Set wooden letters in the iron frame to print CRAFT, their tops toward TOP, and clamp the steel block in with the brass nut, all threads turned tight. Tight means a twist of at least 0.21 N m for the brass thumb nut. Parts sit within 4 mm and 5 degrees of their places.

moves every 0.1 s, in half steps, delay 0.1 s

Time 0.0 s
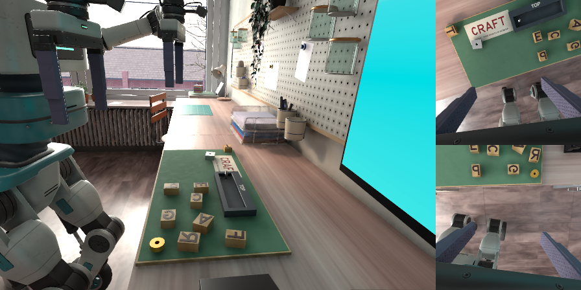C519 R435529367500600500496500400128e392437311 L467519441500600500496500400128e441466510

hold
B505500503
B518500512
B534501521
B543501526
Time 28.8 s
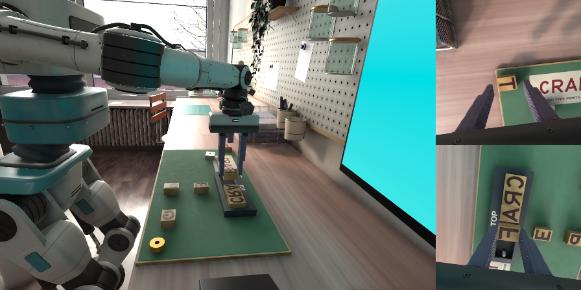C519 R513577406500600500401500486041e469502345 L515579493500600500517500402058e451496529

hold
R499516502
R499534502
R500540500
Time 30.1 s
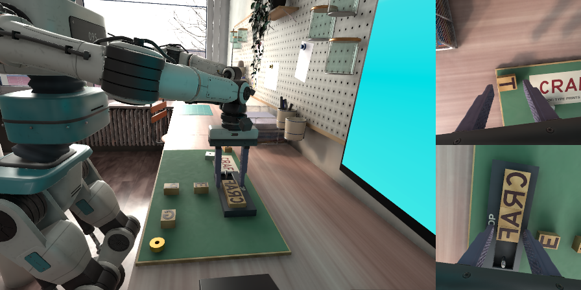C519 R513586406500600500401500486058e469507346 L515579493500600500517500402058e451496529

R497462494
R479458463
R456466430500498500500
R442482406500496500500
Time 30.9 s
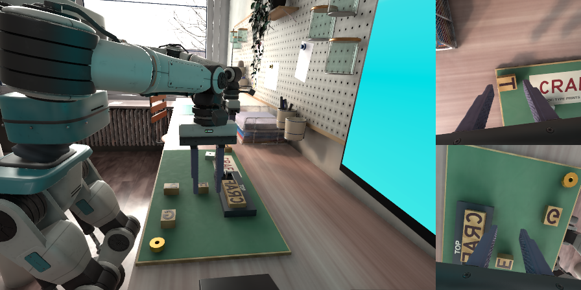C519 R495578378501600500402501482044e457502317 L515579493500600500517500402058e451496529

R431504393498496504500
R433504394499494502500
R436504401
R452504426499496502500
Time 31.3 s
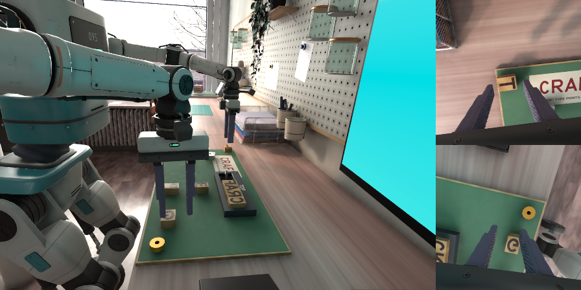C519 R480578355501600500402501479044e437500298 L515579493500600500517500402058e451496529

R470502454
R487502477
R495502493
hold
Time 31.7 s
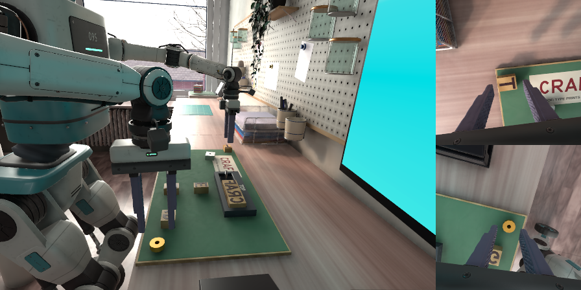C519 R475579346501600500403501477044e425498291 L515579493500600500517500402058e451496529

hold
L500516500498498499493
L499532502
L498540504
L499536502
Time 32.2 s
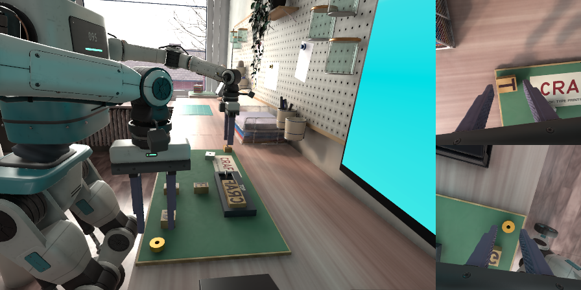C519 R474579346500600500403500477044e425498291 L514582493500600499518499402058e451498529

L497526501
L499512502500500500483
L500506500
hold
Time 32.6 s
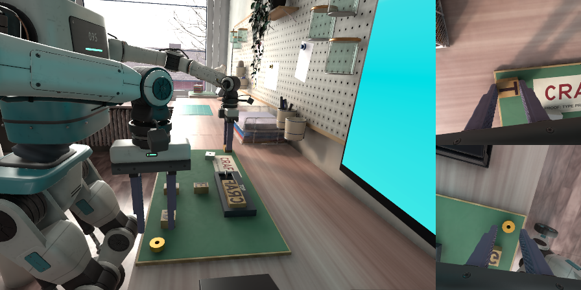C519 R474579346500600500403500477044e425498291 L514588493500600499518499402041e451501529

hold
hold
L500502500500500500504
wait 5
L500484500
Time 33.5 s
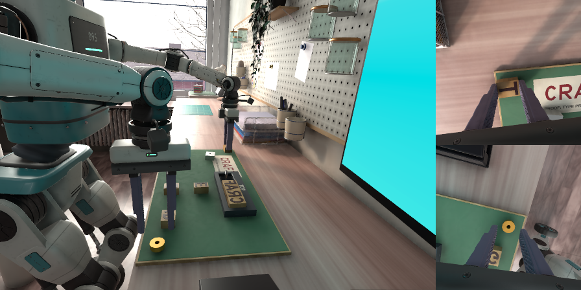C519 R474579346500600500403500477044e425498291 L514588493500600500518500402041e451501528

L500462496500498500500
L500438475500486500500
L499432447500470500500e516462484
Re504494502 L498456412499452502500
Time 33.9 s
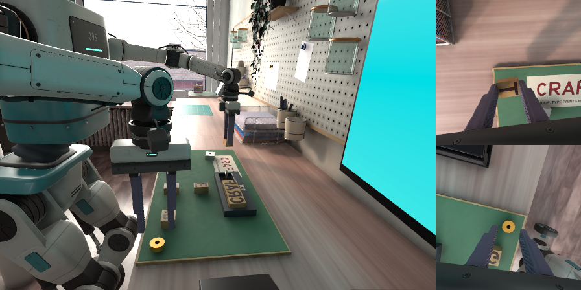C519 R474579346500600500403500477044e425498291 L514578489501600499526499403041e451497529

L498486387499438502500
L499502374500432500500
L500504372500432500500
R500500500 L500502375500430500500
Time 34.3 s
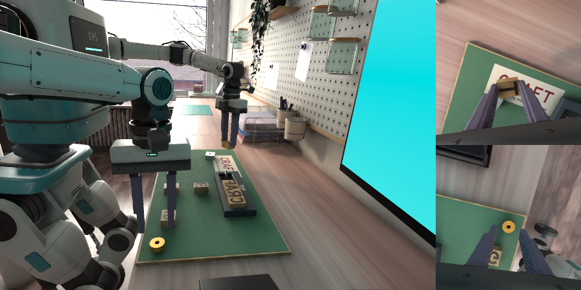C519 R475579346500600500403500477044e425497291 L513575464500600500566500425041e458494517

L499502374498430499500
L499502374498430499500
L500502375499432497500
L499502376499432497500
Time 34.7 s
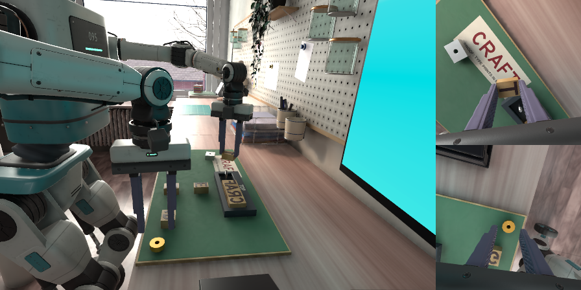C519 R475579346500600500403500477044e425497291 L513576437499600500595501469041e465495496

L499502385498436499500
L499502415500452500500
L500502445501470498500
L500502475499486497500
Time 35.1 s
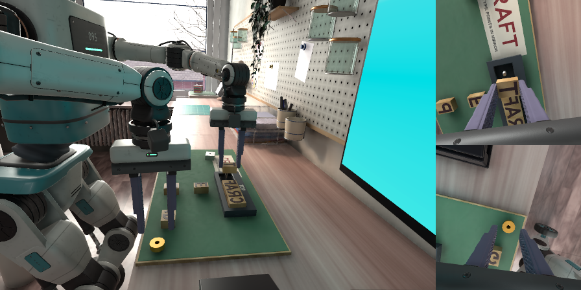C519 R475579346500600500403500477044e425497291 L512576415499600500600501510041e466497474

L499500493498496499500
hold
hold
L499518502
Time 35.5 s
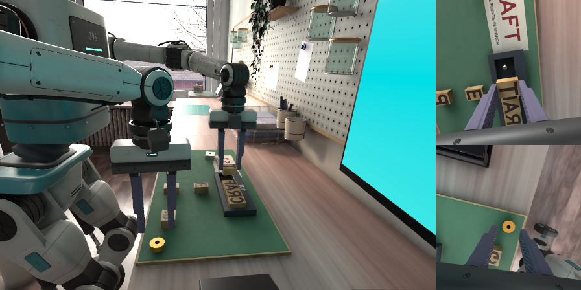C519 R475579346500600500403500477044e425497291 L512576413500600500599500514041e465497471

L496534503
L497540501500498500500
L499536497
L500524496
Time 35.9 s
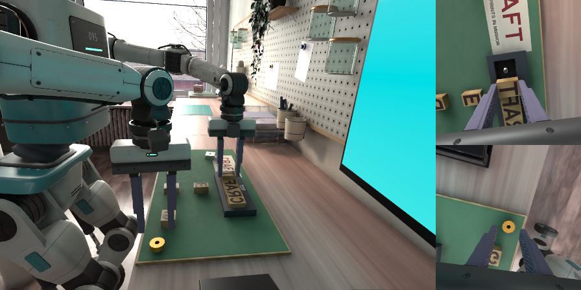C519 R475579346500600500403500477044e425497291 L512583413500600500599500514041e465501470

L502514496501502498517
hold
hold
hold
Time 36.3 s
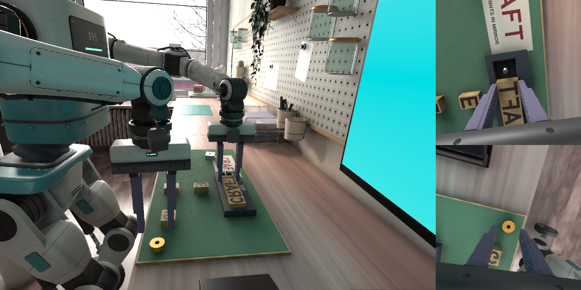C519 R474579346500600500403500477044e425497291 L512585413500600500599500514047e464503469

hold
hold
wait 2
L500486500
L499470506500496500500
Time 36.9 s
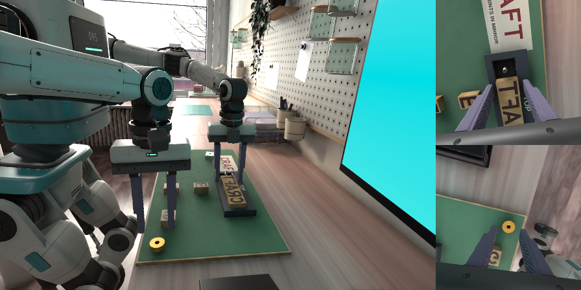C519 R475579346500600500403500477044e425497291 L512585412500600500599500514058e464503469

L493460530499480502500
L483462557499460502500
L476476585500442500500
L470494600500432500500
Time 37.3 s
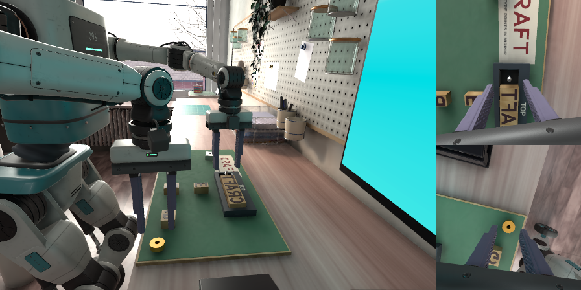C519 R475579346500600500403500477044e425497291 L510577421500600500594500534058e466498479

L469504606499428502500
L468506608499426502500
L468506608501424503500
L468506608501426503500
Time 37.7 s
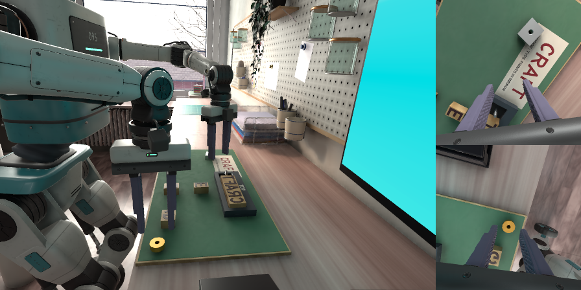C519 R475579346500600500403500477044e425497291 L503578445501600499562500578058e463495504

L471506603501430503500e458492589
L473504595502436501500e459488575
L480502569502452501500
L489502542499470502500
